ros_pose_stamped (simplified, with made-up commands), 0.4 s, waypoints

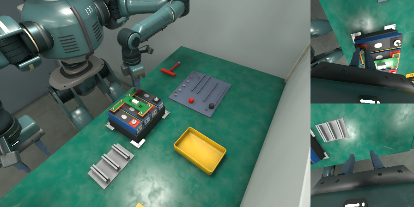R 400 -372 991, 0 0 -100, 8 -100 0, 46. L 347 49 928, 0 -1 -100, 93 -36 1, 16. Base. Camera 791 -312 1425, -47 49 -73, 76 65 -4
right_pose: {position: {x: 0.4002, y: -0.3717, z: 0.9915}, orientation: {x: 0.999, y: 0.042, z: 0.000, w: 0.002}}
right_gripper: {position: 0.0459}
left_pose: {position: {x: 0.3465, y: 0.0495, z: 0.9277}, orientation: {x: 0.825, y: 0.566, z: 0.000, w: 0.003}}
left_gripper: {position: 0.0159}
base: {forward: 0.0000, left: 0.0000, turn_left: 0.000}

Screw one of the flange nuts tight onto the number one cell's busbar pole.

right_pose: {position: {x: 0.4001, y: -0.3717, z: 0.9915}, orientation: {x: 0.999, y: 0.042, z: 0.000, w: 0.002}}
left_pose: {position: {x: 0.3470, y: 0.0496, z: 0.9277}, orientation: {x: 0.482, y: 0.876, z: 0.001, w: 0.000}}
